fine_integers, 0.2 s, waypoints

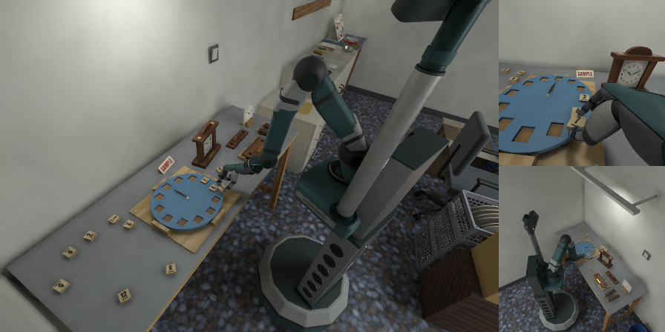R 368 362 78, -8 58 -81, 99 13 0, 14, tips 15 26 124, 15 66 126, 6 45 63. Base. Camera -206 744 847, 54 -49 -68, -61 -79 9
36814,36234,7806,-17261,-19650,-5571,1414,1490,2641,12405,1503,6646,12569,649,4463,6301,0,0,0

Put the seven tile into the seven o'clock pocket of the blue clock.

34030,41418,7771,-16029,-20408,-5272,37,1578,3607,12168,1631,5683,12346,649,4469,6299,-13,1,4
